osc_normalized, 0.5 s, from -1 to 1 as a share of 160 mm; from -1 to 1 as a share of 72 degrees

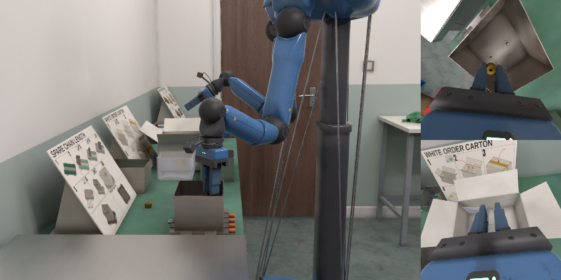R 485 -287 266, 82 9 -57, 11 -99 0, 19. L 347 541 129, 3 3 -100, 62 -78 0, 22. Base. Camera 292 1748 512, 4 -98 -19, -100 -4 -1

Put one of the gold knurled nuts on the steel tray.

[0.000, 0.000, 0.000, 0.000, 0.000, 0.000, 0.59, -0.003, 0.000, -0.122, -0.016, 0.018, 0.001, 1.00, 0.000, 0.000, 0.000]
